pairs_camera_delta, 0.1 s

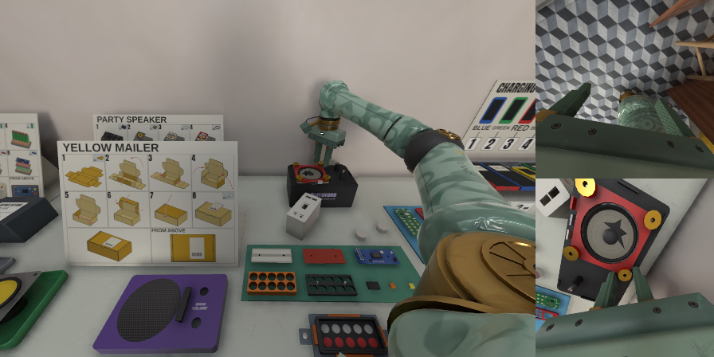R 186 -60 683, -1 83 56, -61 -45 65, 28. L -416 593 245, 0 83 56, 59 -45 67, 110. Base. Head -44 34. Camera 1269, 0 -83 -56

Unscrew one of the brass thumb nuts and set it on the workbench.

R: position x=-1 y=+1 z=+0 rotation rx=+0.0 ry=+22.6 rz=+15.2 grip=+7 | L: position x=+0 y=+0 z=+0 | base forward=+0 left=+0 turn_left=+0.0
